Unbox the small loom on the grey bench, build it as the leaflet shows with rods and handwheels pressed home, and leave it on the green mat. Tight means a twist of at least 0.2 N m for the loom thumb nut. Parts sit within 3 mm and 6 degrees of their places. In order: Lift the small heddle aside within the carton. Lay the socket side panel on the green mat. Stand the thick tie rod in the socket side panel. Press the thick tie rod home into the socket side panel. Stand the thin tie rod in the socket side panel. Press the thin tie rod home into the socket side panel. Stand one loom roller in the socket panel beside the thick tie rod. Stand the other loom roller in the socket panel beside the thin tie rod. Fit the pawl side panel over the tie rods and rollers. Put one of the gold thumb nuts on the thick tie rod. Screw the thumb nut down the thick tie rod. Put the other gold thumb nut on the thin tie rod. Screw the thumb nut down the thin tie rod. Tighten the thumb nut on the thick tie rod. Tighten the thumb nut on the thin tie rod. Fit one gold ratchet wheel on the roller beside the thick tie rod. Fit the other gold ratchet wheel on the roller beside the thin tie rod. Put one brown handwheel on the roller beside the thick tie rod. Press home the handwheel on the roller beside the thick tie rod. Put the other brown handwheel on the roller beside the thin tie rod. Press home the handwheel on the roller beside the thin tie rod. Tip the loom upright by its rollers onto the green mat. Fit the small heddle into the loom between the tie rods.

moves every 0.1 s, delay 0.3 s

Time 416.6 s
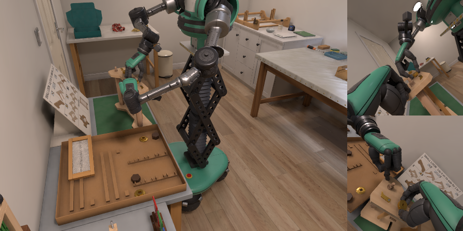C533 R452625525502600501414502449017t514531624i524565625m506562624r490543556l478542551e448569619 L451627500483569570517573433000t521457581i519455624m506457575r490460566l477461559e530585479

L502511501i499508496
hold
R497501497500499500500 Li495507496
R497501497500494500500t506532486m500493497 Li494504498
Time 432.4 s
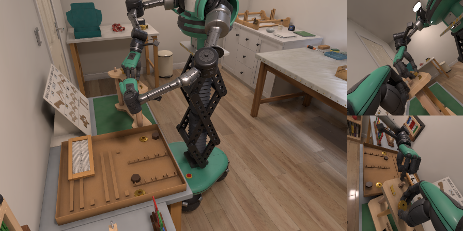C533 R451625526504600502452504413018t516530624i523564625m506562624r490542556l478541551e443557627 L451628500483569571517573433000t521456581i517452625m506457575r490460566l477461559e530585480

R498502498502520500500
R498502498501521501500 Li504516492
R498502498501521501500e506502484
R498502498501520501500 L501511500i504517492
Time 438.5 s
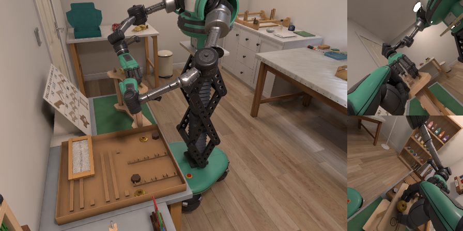C533 R450625525504600502553500415035t513522624i524571625m507571625r490540566l478539560e445566624 L451628500483569571517573434000t521456581i517452625m506457575r490460566l477461559e530585480

R500502499500518500500t503501501i500501501 Li503515493
R500503499501518500500t504500501
R500503499501518500500 Li504516492
R499503499500515500500t504500500 Li504517492
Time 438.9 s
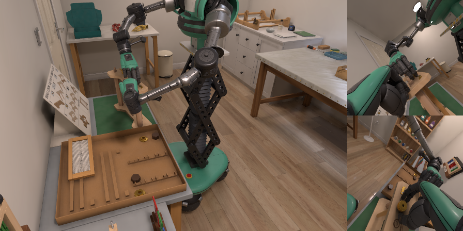C533 R450625525504600502531500405033t512523624i524571625m507571625r490540566l478539560e444564628 L451628500483569571517573434000t521456581i517452625m506457575r490460566l477461559e530585480

hold
Rt504499500 Li504516492
hold
hold
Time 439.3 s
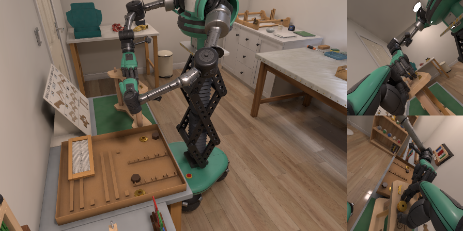C533 R450625525504600501510501401033t514523624i524571626m507571625r490540566l478539560e443561630 L451628500483569571517573434000t521456581i517452624m506457575r490460566l477461559e530585480

R500503499501495499500 Li504517492
R500504499501490499500i500500499 Li504517493
R500504499500491499500t501499500
Rt499499501 Li504518492
Rt498499500 Li504516493
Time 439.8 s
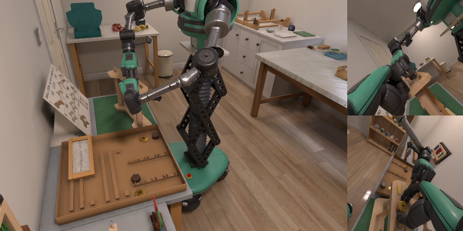C533 R450625525504600502514501401034t517523624i523571626m507571625r490540566l478539560e443562629 L451628500483569571517573434000t521456581i517452624m506457575r490460566l477461559e530585480

Ri500500501
Rt498498500
hold
R499503499500502500500t497498500 Li503515493
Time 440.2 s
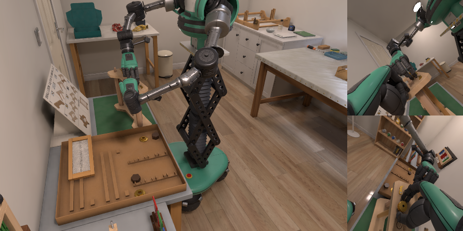C533 R451625525505600502520501402033t517523624i524571625m507571625r490540566l478539560e443563629 L451628500483569571517573433000t521456581i517453624m506457575r490460566l477461559e530585480

R498504499501514500500t497498501i500501500
R497504500502526501500e496485503
R497504500502534501500t498499501e497486501
R498504499501533501500i500501500
R499504499500522500500t501498500
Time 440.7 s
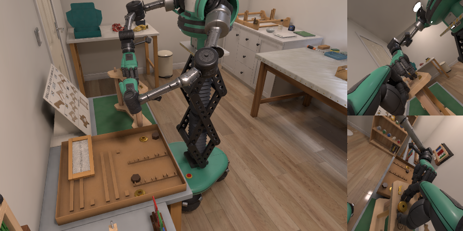C533 R450625525504600502502502400034t514522624i524571625m507571625r490540566l478539560e443560630 L451628500483569571517573433000t521456581i517452625m506457575r490460566l477461559e530585480

Rt503498500
R500504499500502500500t504499500
Rt505499500
Ri500499500 Li504516493
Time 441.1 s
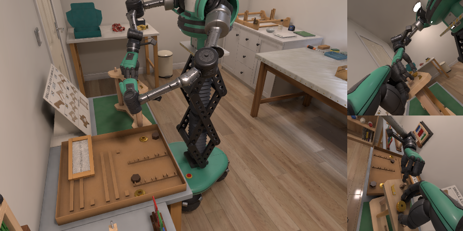C533 R450625525505600502472503404035t511522624i524572625m507571625r490540566l478539560e442558630 L451628500483569571517573434000t521456581i517452625m506457575r490460566l477461559e530585480

Rt505500500
R502504500
R504504501t502505500i500498500m500498500
Rt501511498i500495499m499495499r500500497l501500498
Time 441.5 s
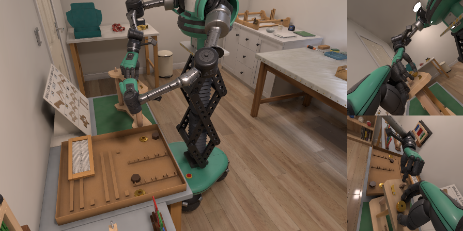C533 R450625525504600502471503404036t514521624i524571625m507571625r490540566l478539560e442558629 L451628500483569571517573434000t521456581i517452625m506457575r490460566l477461559e530585480

Rt502517496i499491498m499492498
Rt501512498i499494499m500495499r500500497l501500497
Rt501505499i500497500m500499500r500500497
Rt501505499i500497500m500499500l501500497
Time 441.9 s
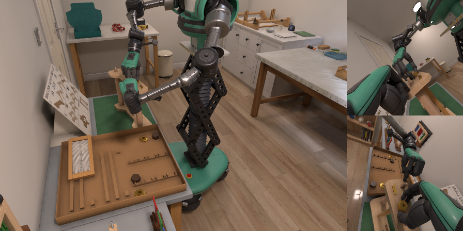C533 R451625526504600502471503404023t515529623i523567624m506566624r490540564l479539558e442558630 L451628500483569571517573433000t521456581i517452624m506457575r490460566l477461559e530585480

Rt502516495i499492498m500494498r500500497
R498503498t503527490i498487496m500489496l500500498 Li503516493
Rt503528489i498486496m500489496r500501497l500501498
R499503498501502500500t504529488i498484495m499488495l500501498
R499503498501508500500t504530488r500501498l500501498 Li503514494
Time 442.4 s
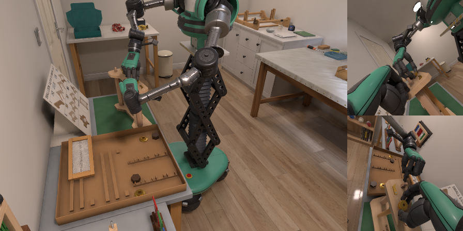C533 R451625526504600502471503404020t515530623i523566624m506564624r490540560l479539555e442558630 L451628500483569571517573433000t521456581i517453624m506457575r490460566l477461559e530585480

R499503498501514500500r500501498
R499503497501518500500l500501499
R498503497501519500500e502501491
R498503497501520501500t509530487r500501499l500501499 Li503513494
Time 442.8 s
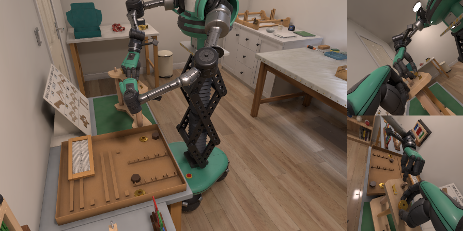C533 R451625526504600502465503406017t513531623i523565624m505563623r490541558l479540552e443559629 L451627500483569571517573433000t521456581i517453624m506457575r490460566l477461559e530585480

R498503498501520501500
R498503497501520501500
R498503497501519500500
R498503498501520500500t511530487r499501500 Li503515493
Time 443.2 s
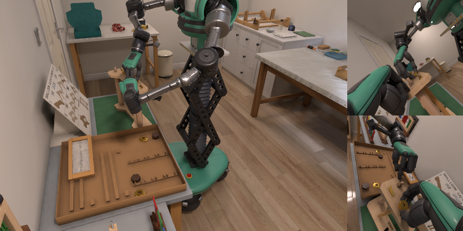C533 R451625526504600502442504418017t511531623i523564624m505563623r490542556l478542551e444560626 L451628500483569571517573433000t521456581i517452624m506457575r490460566l477461559e530586479

R498503498501519500500
R498502498501512501500 Li503516493
hold
R498503497501502500500
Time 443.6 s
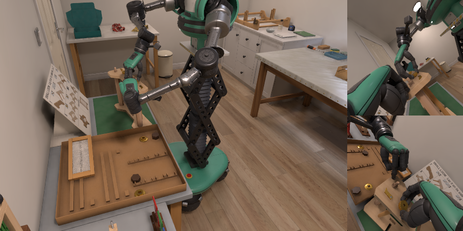C533 R451625526505600502423505436017t511531623i523564624m505563623r490543556l478542551e445562621 L451628500483569571517573433000t521456581i517452625m506457575r490460566l477461559e530586479

Rt512530487i498485495 Li503515493
R498503498500501500500
hold
hold
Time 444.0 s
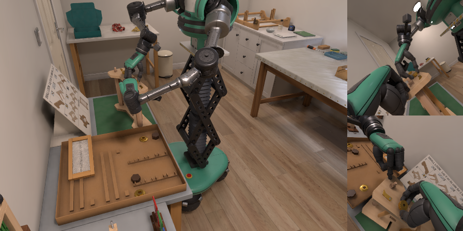C533 R451625526504600502419505442017t511531623i523564624m505563623r490543556l478542551e446562620 L451627500483569571517573433000t521456581i517453624m506457575r490460566l477461559e530585479

R498503497501506500500e502498494 Li503515493
R498503497501512500500 Li503514494
R498503497501516500500t512531486m501490496
R498503497501515500500
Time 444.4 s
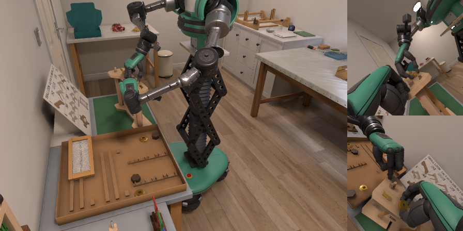C533 R451625526504600502418505442017t512531623i524564624m505562623r490543556l478542551e446562619 L451628500483569571517573433000t521456581i517453624m506457575r490460566l477461559e530585479

R498503497500510500500
hold
R498503498500502500500
hold
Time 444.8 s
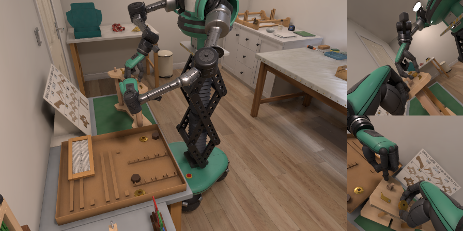C533 R452625526505600502409505458018t513531623i525563624m506563624r490543556l478542551e448563616 L451628500483569571517573433000t521456581i517452624m506457575r490460566l477461559e530585480

Rt512531486i496485495m499488495
hold
R497503497500506500500
R497503498501510500500
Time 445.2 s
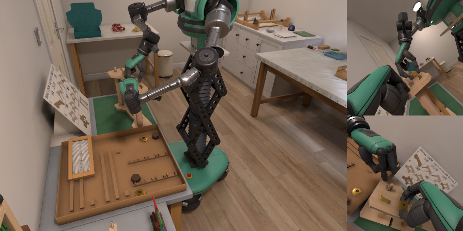C533 R452625526504600502408505460018t513531623i525564624m506563624r490543556l478542551e448563615 L451628500483569571517573433000t521456581i517453624m506457575r490460566l477461559e530585480

R498502497501513500500
R498502497501513500500e508513491
hold
R498502498500504500500 Li503514494
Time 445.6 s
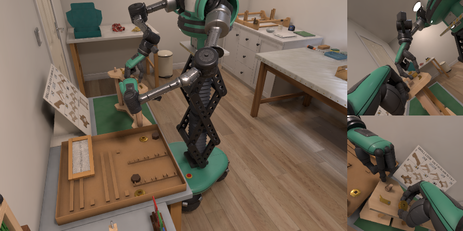C533 R451625526505600502406505467018t517531623i523564625m506563624r490543556l478542551e449564613 L451628500483569570517573433000t521456581i517453624m506457575r490460566l477461559e530585480

hold
hold
R497502497501509501500t506531486i498485495m500489496e508512494 Li503513494
R497501497501516501500
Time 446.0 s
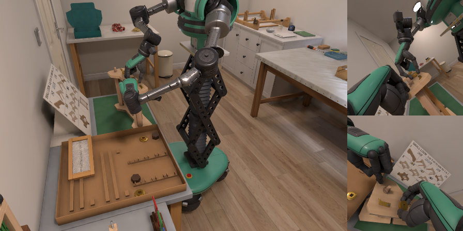C533 R451625525505600502403505476018t518531623i523564625m506563624r490543556l478542551e450566612 L451628500483569571517573433000t521456581i517453624m506457575r490460566l477461559e530585479

R497501498500514501500
Li503514493
R497501498500502500500 Li503515493
hold
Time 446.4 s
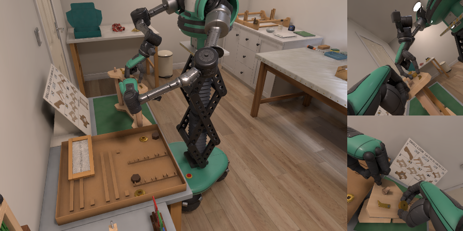C533 R451625525504600502401504489018t516531623i523563625m506563624r490543556l478542551e453570609 L451628500483569571517573433000t521456581i517452625m506457575r490460566l477461559e530585480

R497501498500500500500 Li503516493
R496500498500495500500 Li503516493
R496500498500491499500t506524490i499489496m500491496
R496500499500492499500t502509498i500496499m500497499
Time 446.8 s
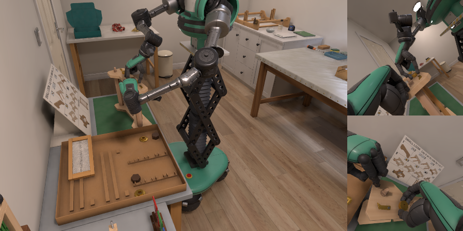C533 R451625525504600502401504491018t516531623i523563625m506563624r490543556l478542551e453570609 L451628500483569571517573433000t521456581i517451625m506457575r490460566l477461559e530585480

Rt499500500i500501500m500501500
R497500498t499499500m500502500
Rt499499499i499502500m500503500 Li503516493
Rt499499499i499503500m500503500
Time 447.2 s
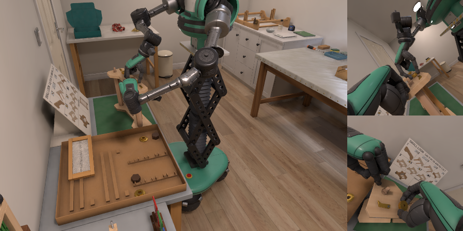C533 R451625526504600503402505481019t517529624i524564625m506563624r490543556l478542551e452569611 L451628500483569571517573433000t521456581i517452625m506457575r490460566l477461559e530585480

Rt500496499i500506500m500505500r500499501l500499501 Li503516493
Rt500495501m500504501r500500503
Rt499496501m500503501r500498506l501498505
Rt499499501r500499503l501499503
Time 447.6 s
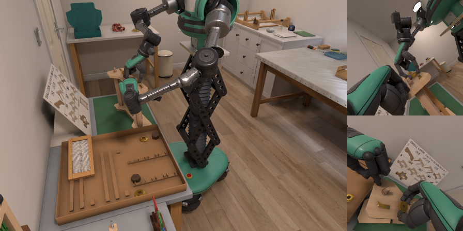C533 R451625525504600503402505481026t516526623i523567625m506567624r490543556l478542551e452569611 L451628500483569571517573434000t521456581i517452625m506457575r490460566l477461559e530585480

Rm501501500r501497504l501499505
Rt500501500r500498504
Ri501500501r500499503l500500504
R499501499500499500500m500501500r500500502l500500502
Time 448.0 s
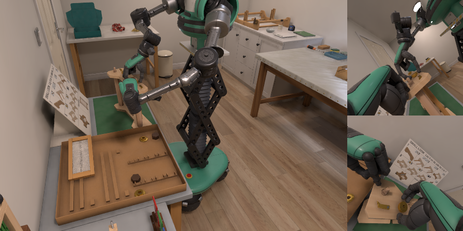C533 R450625525504600502402505481034t515521624i523571625m506570625r490541561l478540555e452569611 L451628500483569571517573434000t521456581i517452625m506457575r490460566l477461559e530585480

R499500500499495500500
R500499502499487500500r500501501
R499499502499473499500r500501501
R499500500498461499500
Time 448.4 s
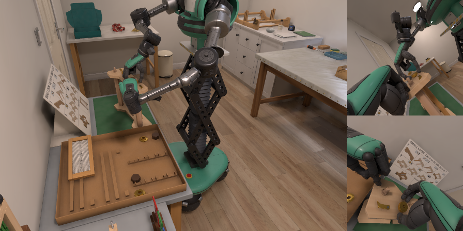C533 R451625525504600502402505480034t515522624i524571626m507571625r490539565l478539559e451569612 L451628500483569571517573434000t521456581i517452625m506457575r490460566l477461559e530585480

R498501499498455499500
R499501499498453499500
R499501499498453498500e490490527
R499501499498456498500
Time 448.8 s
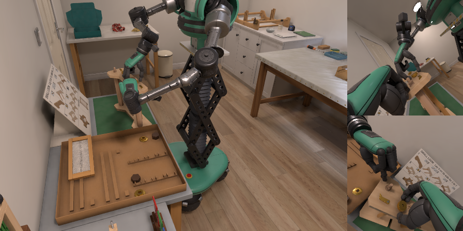C533 R451624526504600502418504443034t515522624i524571626m506572625r490540566l478539559e446568623 L451628500483569571517573434000t521456581i517452624m506457575r490460566l477461559e530585480

R498500499498471499500
Li503515493
hold
R499501498
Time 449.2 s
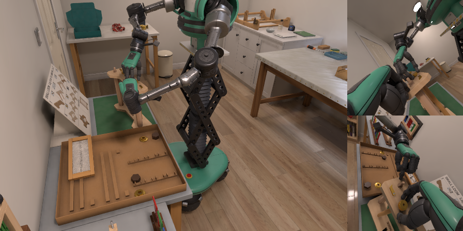C533 R451624526504600502467503406034t515522624i524571626m506572625r490540566l478539559e443564632 L451628500483569571517573434000t521456581i517452624m506457575r490460566l477461559e530585479

hold
R498501498501500500500
R498501497 Li503516493
hold
hold
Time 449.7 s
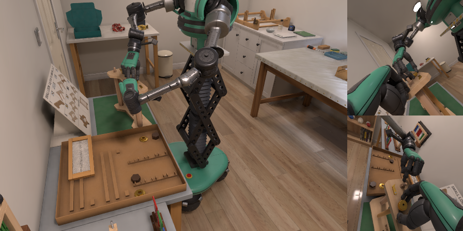C533 R451624526504600501471502404034t515522624i524571626m506572625r490540566l478539559e443565632 L451628500483569571517573434000t521456581i517452625m506457575r490460566l477461559e530585479

hold
Rt500503500i500496499m500498500
R498500500t500508500i500494499m500492500
Rt500510500i500494500m500489500
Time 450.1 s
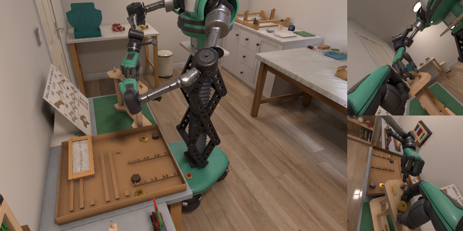C533 R450624525504600502471503404034t515522624i524571626m506572625r490540566l478539559e443564631 L451628500483569571517573434000t521456581i517452625m506457575r490460566l477461559e530585479

R498500499501501499500t500504500m500495500
R499500498501507500500t500500499i499500500m500498500
R499501498501514500500t501512496i498494498m499496498r500500499
R499501499500518501500t503526491i498489496m499489495r500500497l501500497
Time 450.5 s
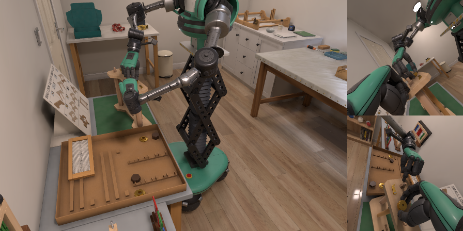C533 R450624526504600502471503404021t515528625i524566626m507563625r490540566l478539559e443564631 L451628500483569571517573433000t521456581i517452625m506457575r490460566l477461559e530585479

R499500499501519501500t504534486i498484494m499486493
R499500498501519501500r500500497e502500490
R499500497501519500500i497483494m500487494r500500497l501500498
R498500497501519500500t508531487l500500498 Li503516493
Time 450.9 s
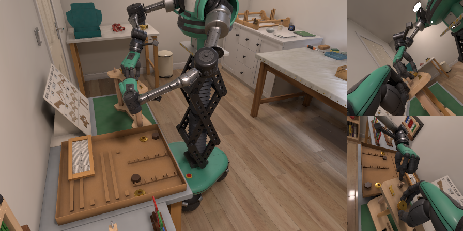C533 R450624526504600502450504413017t513531624i524565625m506561624r490540563l479539557e444566629 L451628500483569571517573433000t521456581i517452625m506457575r490460566l477461559e530585479

R499499497501519500500r500500497l500500498
R499499498501519501500l500500498
R499500498501517501500t511532487r500501497l500501498 Li503515493
R499500498501511501500t513532486l500501498 Li503514493
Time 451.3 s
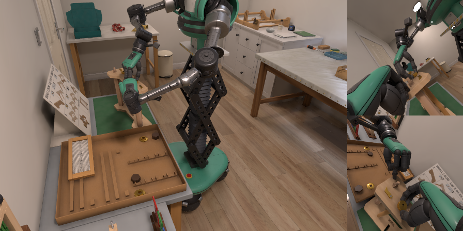C533 R450624526505600502429505430016t510531623i524563625m507561624r490540560l479539554e445567625 L451628500483569571517573433000t521456581i517453624m506457575r490460566l477461559e530585479

L502511500
Rt515532486r499501499l500501499
Li503516492
R498500498500502500500t516532486r500501499l500501499
